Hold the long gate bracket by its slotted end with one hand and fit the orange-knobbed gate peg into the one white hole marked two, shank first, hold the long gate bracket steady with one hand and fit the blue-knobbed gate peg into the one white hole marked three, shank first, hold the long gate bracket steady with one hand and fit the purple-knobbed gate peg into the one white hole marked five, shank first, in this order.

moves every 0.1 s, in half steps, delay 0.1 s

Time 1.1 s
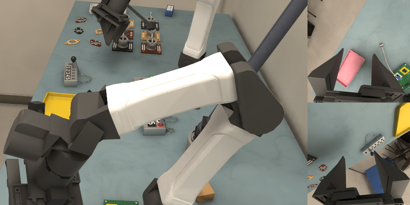C533 R477636539457588481475468409075 L453638381456588517584533543075

hold
R502500500498502498500 L506500506498506500500
R504502502496506494500 L515500517494514502500
R508502498494508490500 L521498529490524504500
R510500498494512488500 L528498539486532507500
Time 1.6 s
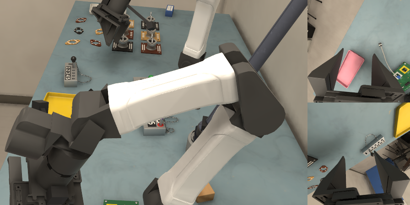C533 R478636539459589480473467410075 L454638383456588518586535538075

R510498498494512488500 L532502543486536505500
R512500498494512488500 L534504545484538505500
R512500496492514488500 L532500547484538505500
R512500496492514488500 L530492547484538509500
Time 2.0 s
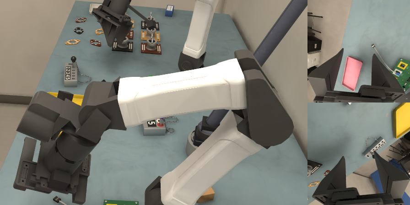C533 R480636537464591478464465413075 L459637391456587521590542513075

R512500496491514486500 L528488547486538509500
R514500493493512486500 L528486549486538511500
R516502493493512486500 L530486551484538511500
R520506491491512486500 L530486551484538513500
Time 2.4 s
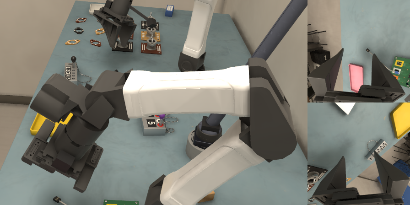C533 R483636536469592476455464419075 L465636401457587524587547487075

R520508489491514484500 L528488553484540511500
R522510489491514484500 L528496553484540507500
R522510489489514484500 L528494557486540507500
R522510489489512484500 L526492557486538511500
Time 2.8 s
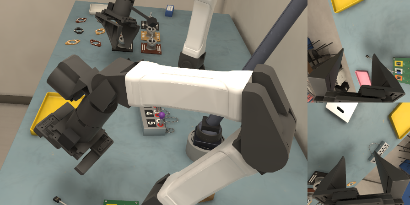C533 R486637534474593474446463424075 L471635411459587527578549460075

R522508489491512484500 L524486557488538512500
R522506489491512484500 L524486557489538514500
R520506489489514484500 L524486559489538514500
R520506489489514486500 L524488559489538514500
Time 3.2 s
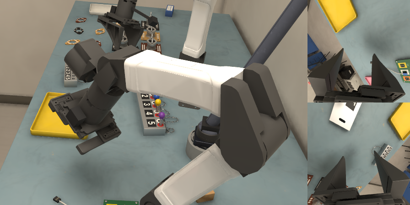C533 R489637532480593470437465431075 L477633422460587530561549438075

R520508487489512486500 L524486561491538514500
R519508485489512484500 L524486563491538514500
R517506485489514484500 L522486563491538514500
R518506487489514486500 L522486563491538514500
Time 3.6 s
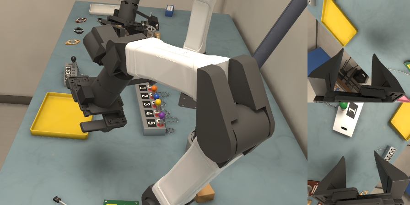C533 R492638530485593467429467438075 L483632433461586533539548422075

R518506487489514486500 L522486561491540516500
R518508487489512486500 L522488561493538516500
R518508487489512486500 L522490561493538516500
R518508487489512484500 L522490561493538516500
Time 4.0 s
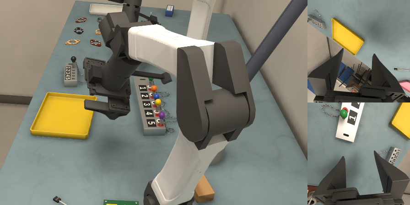C533 R495639528489592463422469445075 L488630444463585538514545412075

R518508487491514484500 L522490561493538516500
R518508487491514484500 L522490561493538516500
R518508487489514486500 L522492561493538516500
R518508489489512486500 L524494559493538516500
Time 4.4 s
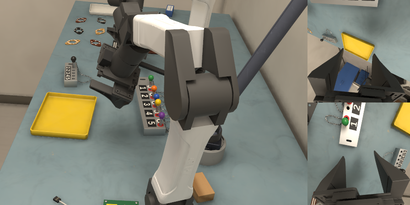C533 R498640527494591460416474453075 L493629455465584542486540409075

R518508487489512484500 L524494559495538518500
R518508487491514484500 L526496559495538518500
R516510487491514484500 L526496557495538518500
R516510487489514484500 L528498557495538518460
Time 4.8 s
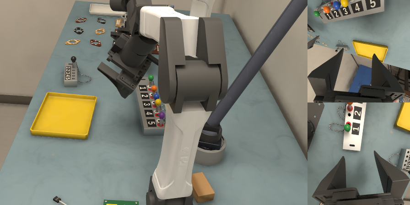C533 R500642525498590456411479461075 L498629465468582547460533414075

R516508487489512484500 L528500555495538518460
R516508487491512486500 L530502553497538518466
R514510487491512486500 L532504551497538518500
R514512487491514484500 L532506551497538518500
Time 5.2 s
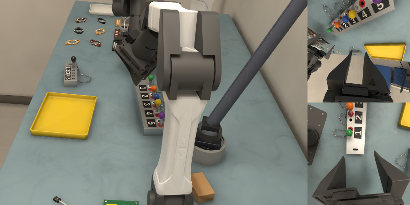C533 R503643523502588452407485468075 L504629474471581552436524427032

R512512490491514486500 L532508551497538518500
R508514492492514488500 L534510549499538518500
R506516492492514488500 L534512547499538516500
R506516492494512488500 L532514545499538516500
